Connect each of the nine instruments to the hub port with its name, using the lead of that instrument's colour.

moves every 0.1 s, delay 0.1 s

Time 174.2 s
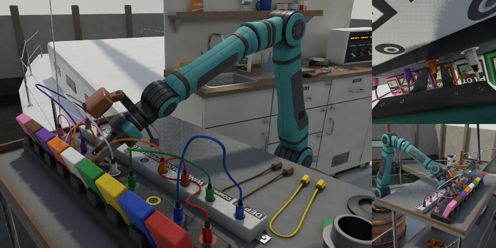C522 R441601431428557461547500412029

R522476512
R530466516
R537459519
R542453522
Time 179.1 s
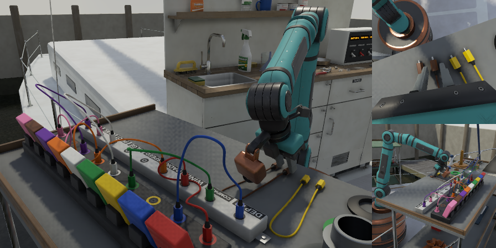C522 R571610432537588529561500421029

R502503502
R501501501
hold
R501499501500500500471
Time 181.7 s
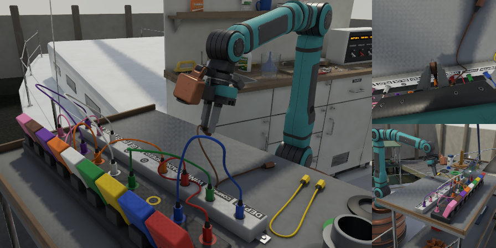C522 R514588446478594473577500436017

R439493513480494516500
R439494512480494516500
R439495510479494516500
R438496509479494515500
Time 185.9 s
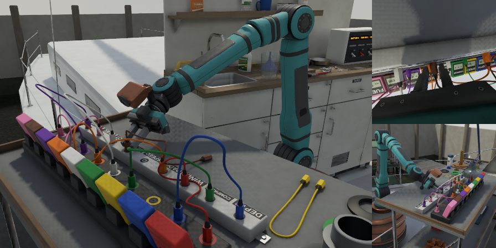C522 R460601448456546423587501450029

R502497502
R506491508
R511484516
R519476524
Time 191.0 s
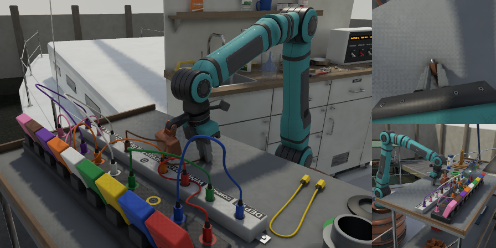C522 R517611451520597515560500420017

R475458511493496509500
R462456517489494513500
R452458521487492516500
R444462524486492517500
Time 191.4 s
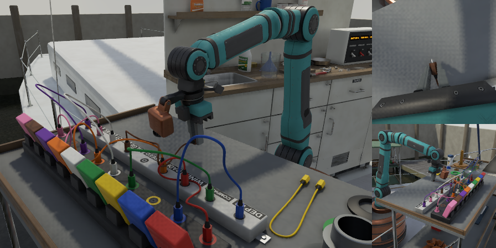C522 R508598454510599507563499423017

R439467525485491518500
R436471525484492518500
R434474525484491518500
R433477524483492517500
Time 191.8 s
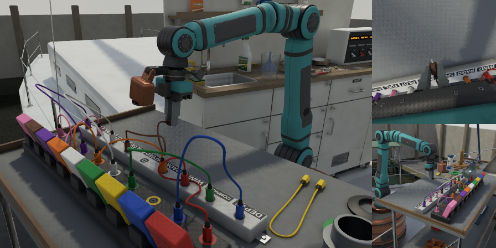C522 R488588462491599490571499429017

R433479523483492517500
R432481521482492516500
R431483520482492516500
R430485517482491515500
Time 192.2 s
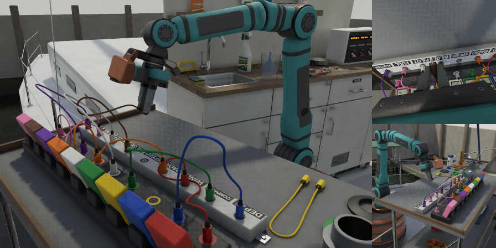C522 R466581469476592470577499436017

R429487514482492515500
R428488509482492514500
R428491503482492513500
R429498494483493511500
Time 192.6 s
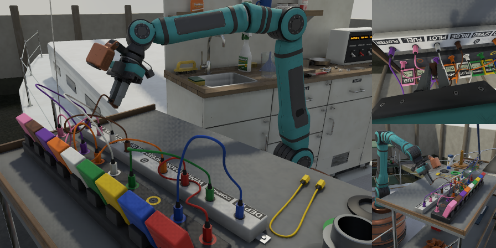C522 R443578473467580450583500444017

R433506484485494509500
R443519475489496507500
R454531469
R468538470497499503500
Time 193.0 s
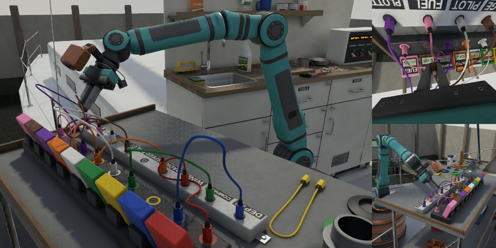C522 R422581468464568436587500450017

R478539474
R487535481499500501500
R493528487
R497518493
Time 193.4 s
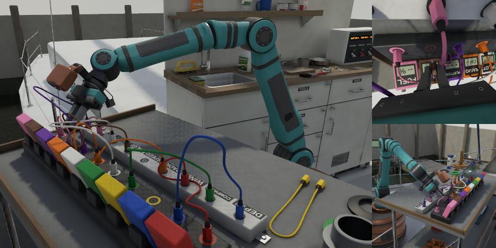C522 R414593459463566435587500451017

hold
R501501499
hold
hold
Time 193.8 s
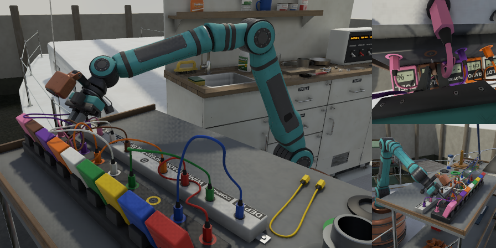C522 R413597458463566435587500450017

hold
hold
hold
R501503500
R501507500
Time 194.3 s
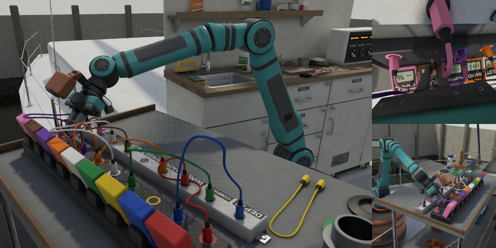C522 R413597458463566435587500450017

R501511500
R501511501
R505508508
R509505515
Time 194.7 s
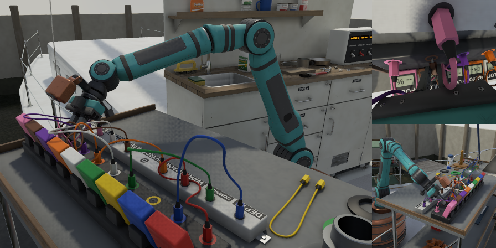C522 R413600458463566435587500451017

R510504516
R510506514
R505510507
R500513498
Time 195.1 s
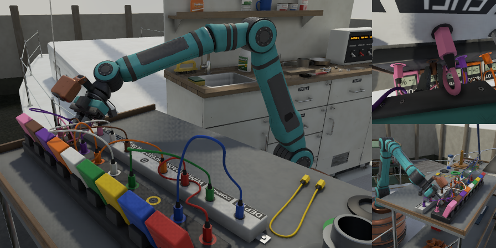C522 R415601461462564434587500451017

R498514495
R498512495
R499503497
R499497498
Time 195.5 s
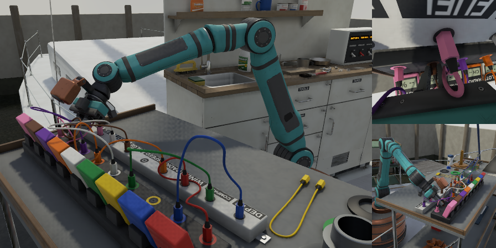C522 R415602461463566434587500451016

R500496499
hold
R500496499498501502500
hold
hold
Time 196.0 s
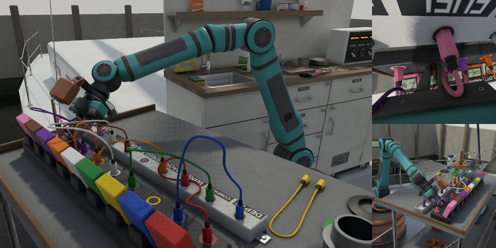C522 R415602461464567435587499451016

hold
R500496498498500502512
hold
hold
hold
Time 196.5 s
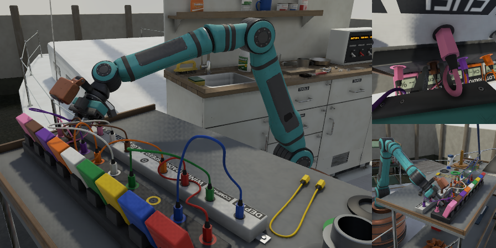C522 R415602461464566435587499451028

R504492504
R507485510
R512474518
R516463526
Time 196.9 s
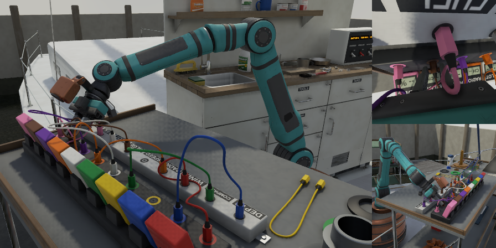C522 R415600461463566434587500451028

R519454532
R522448537
R529452531502501499500
R541464517504501498500
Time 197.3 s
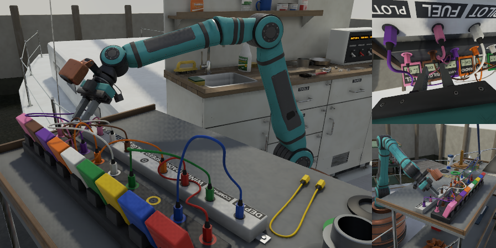C522 R421588471463565434587500451028

R554479499508501496500
R562492486511501494500
R567500478514501492500
R568503475515501491500
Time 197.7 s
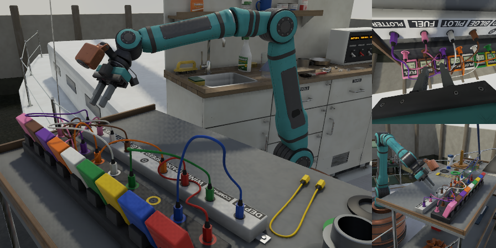C522 R435579473464571439586500450028

R569505474515501491500
R569505474515501491500
R569505474515502491500
R568505473515502490500
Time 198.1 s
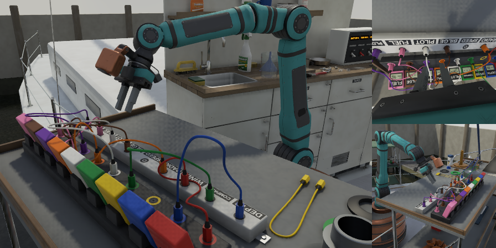C522 R457581465471583452586500449028

R569505473515502490500
R568506473515501490500
R569506473516501490500
R569506473515501490500
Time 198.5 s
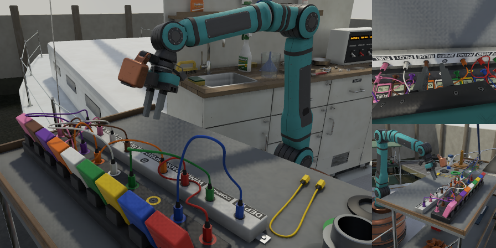C522 R479583456480592468585500447028

R569507472515501490500
R568507472515501490500
R568507472515502490500
R568508472515502489500
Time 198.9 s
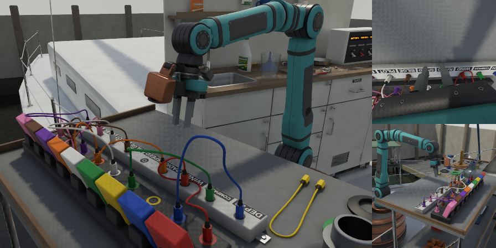C522 R501586447489598484584501445028

R569508472515502489500
R569508472515501489500
R569508472514501489500
R569509472514501489500
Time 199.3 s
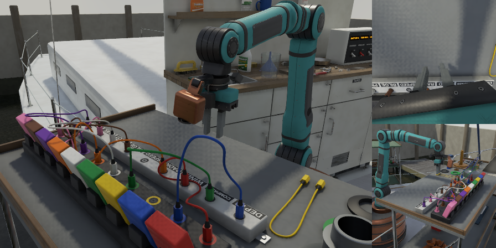C522 R523589438500600502583501444028

R568510472514502489500
R568510472515502488500
R568511472515502488500
R567512472514501488500
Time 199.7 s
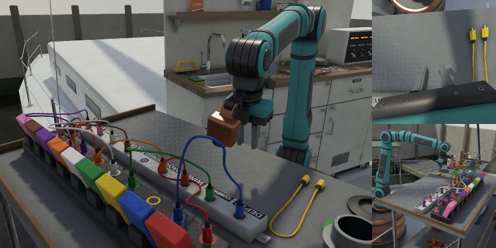C522 R545592429511598518582501442028

R563512475513501489500
R557512477512501490500
R547511482509501492500
R536512486506501494500
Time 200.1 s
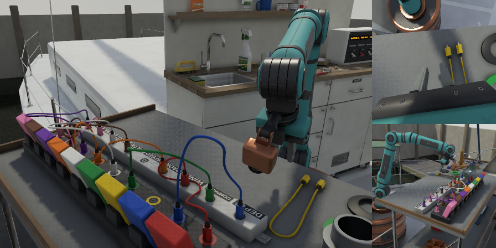C522 R565596421522592533581501441028

R525509492503501496500
R513506496
hold
R501500500500500499500
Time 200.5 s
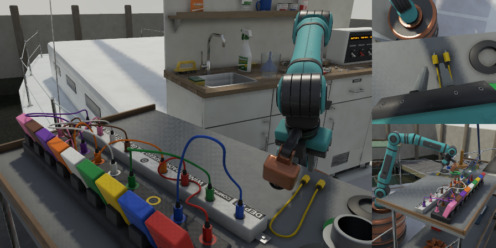C522 R575599417527589538580501441028

hold
hold
hold
hold
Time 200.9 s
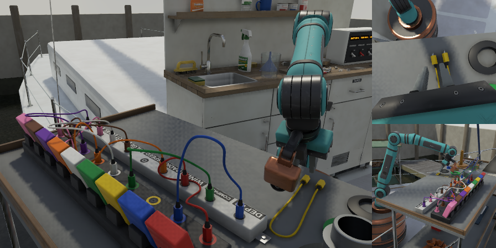C522 R575600417528588538580500441028

R500499501
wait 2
R503511506
R507523511
R510530514
R510528513
R507521510
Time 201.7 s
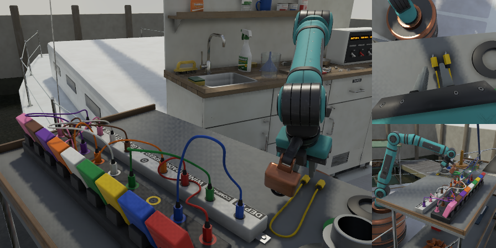C522 R577605419528588538580500441028

R504514507
R502507505
hold
hold
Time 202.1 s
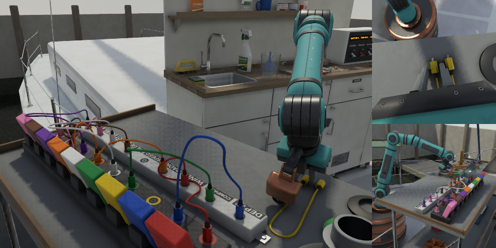C522 R579612421528588538580500441028

hold
R501499501500500500472
hold
hold
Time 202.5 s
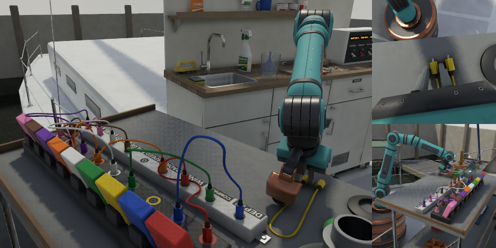C522 R579612422528588538580500441017

hold
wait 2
R499488502
R497476505498500501500
R491464512494499504500
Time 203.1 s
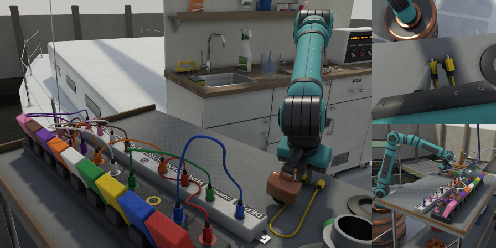C522 R579611422528588538580500441017

R484458520489499508500
R475459529485499511500
R467462535482498514500
R459469539480498515500
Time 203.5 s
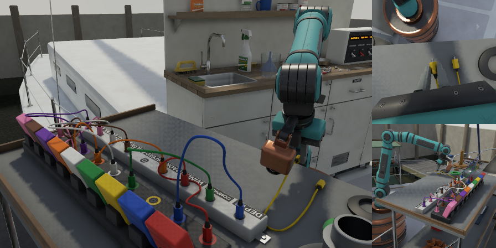C522 R573598428520594527581500441017

R454474540480498515500
R449480539479498515500
R446484536479498515500
R442487532479498515500
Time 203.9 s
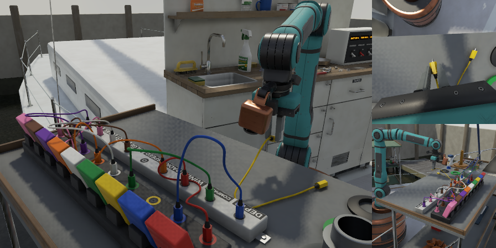C522 R558590440504600505582499443017

R439489527479498515500
R437490521479498515500
R435491516479498515500
R434491510479499515500
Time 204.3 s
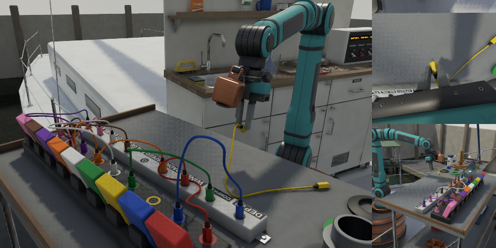C522 R539587449489598481584499445017

R433492505479499515500
R433493500478499515500
R433494497478499515500
R433495493478499515500
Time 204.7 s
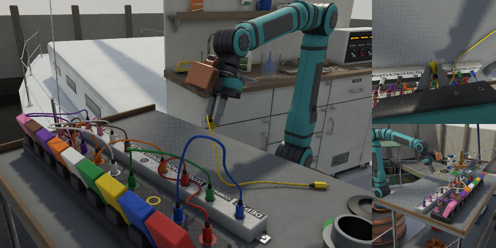C522 R517584450475588459585499447017

R433496489478499514500
R434498485478498514500
R435500482478498514500
R440504480479499513500
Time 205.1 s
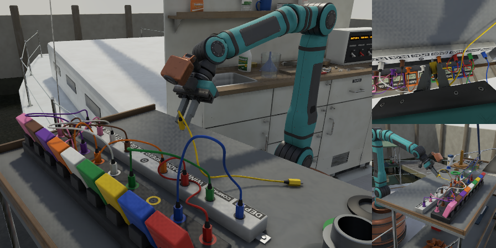C522 R496583446464571439586499449017

R445507478480499512500
R453515478483500510500
R463523478488500508500
R474528482492501505500
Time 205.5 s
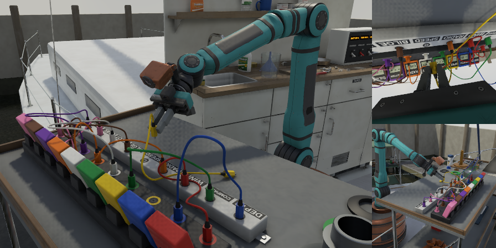C522 R479586439458551425587500451017

R485528487
R493521492
hold
R501504499
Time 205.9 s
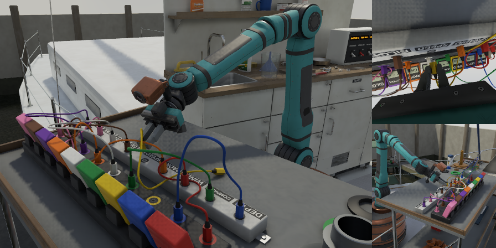C522 R473595434456546423587500450017

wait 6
R502498500
hold
hold
hold
R502504500
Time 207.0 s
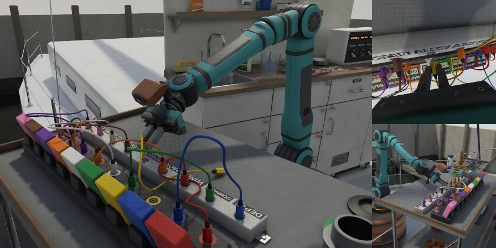C522 R473596434456546423587500450017

R503508500501499500500
R503511500
R502511500
R501511500
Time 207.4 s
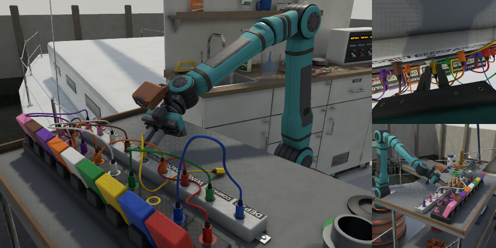C522 R474598434456547423587500450017

R501511499
R500513499
R500514498
R500513498
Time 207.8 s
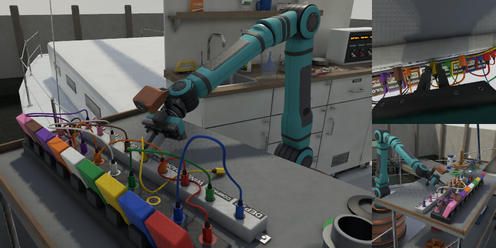C522 R474601434456546423587500451017

R500510498
R501505499
R501499500
R501498500
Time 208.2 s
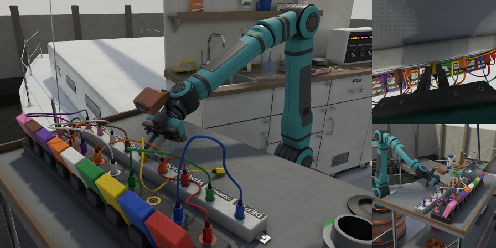C522 R474601434456545422587500450017

hold
hold
hold
R502498500500500500512
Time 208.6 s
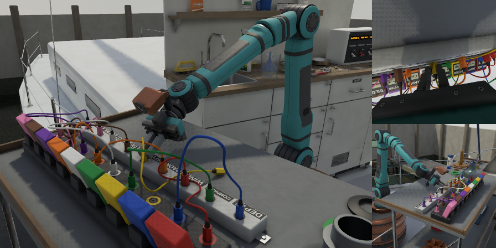C522 R474601434456547423587500451017

hold
hold
hold
R502497502
R505491509
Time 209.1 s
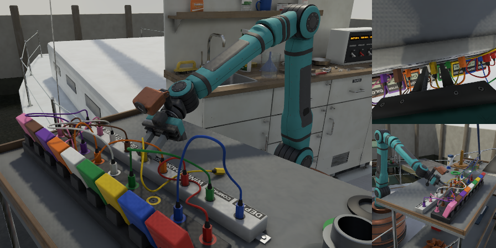C522 R474601434456547423587500451029

R511484516
R520476523500501500500
R529473524502501499500
R531478516505503497500
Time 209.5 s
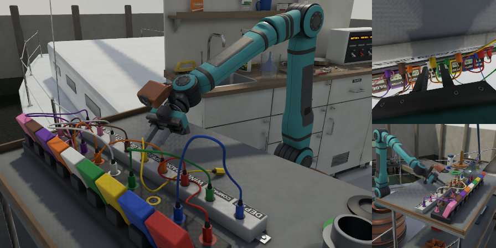C522 R477597439456547423587500450029

R530486507509505494500
R527494499512507493500
R525496496513508492500
R525497495514509491500
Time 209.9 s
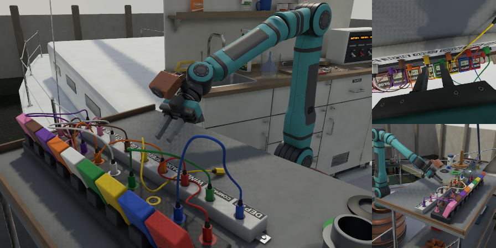C522 R487593441455557431584500446029

R526497494514509490500
R528498494516510488500
R530498493517511487500
R531499493517512485500
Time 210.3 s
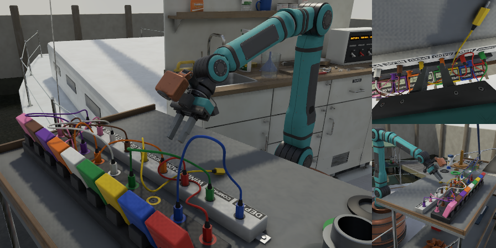C522 R496592439457572445578500438029

R532499492517513485500
R532500492517513484500
R533501491516512484500
R533502491515512483500
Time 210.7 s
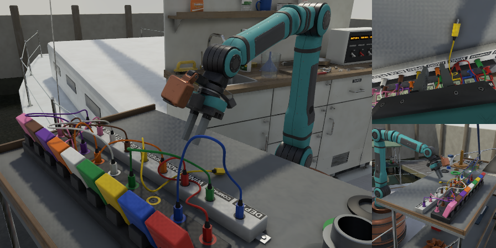C522 R506592436465587466569500427029

R533503491514512482500
R532504491514512482500
R530505491513511482500
R528506492511509483500
